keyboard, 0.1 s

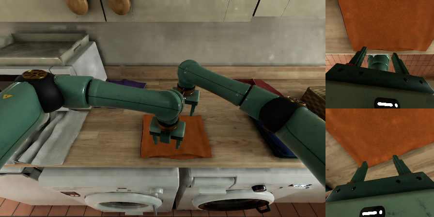R 91 459 425, 1 100 1, -97 0 23, 72. L 15 463 266, 0 100 1, 97 0 -22, 72. Base. Head 0 46. Camera 1455, 0 72 70, 100 0 0

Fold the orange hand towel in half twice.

R> a9 f8 w2 q3 L> d6 f8 w2 q3
